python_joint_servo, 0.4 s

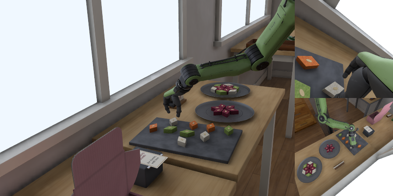R joints 0 37 84 -74 67, 418 -507 71, -9 -5 -99, 41 -91 1, 27, tips 15 18 125, 15 76 126, 6 43 74, -10 40 66. Torso joints 861. Base. Camera 880 728 622, -25 -90 -34, -96 29 -5
arm.servo_j([-0.001, 0.644, 1.472, -1.295, 1.176])
arm.gripper.move(0.027)
arm.move_thumb(0.015, 0.018, 0.125)
arm.move_index(0.015, 0.076, 0.126)
arm.move_middle(0.006, 0.043, 0.074)
arm.move_ring(-0.010, 0.040, 0.066)
torso.move(0.861)
base.move(0.000, 0.000, 0.000)

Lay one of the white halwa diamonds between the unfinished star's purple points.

arm.servo_j([-0.008, 0.625, 1.403, -1.192, 1.201])
arm.gripper.move(0.023)
arm.move_thumb(0.015, 0.023, 0.125)
arm.move_index(0.015, 0.072, 0.126)
arm.move_middle(0.006, 0.044, 0.075)
arm.move_ring(-0.010, 0.041, 0.065)
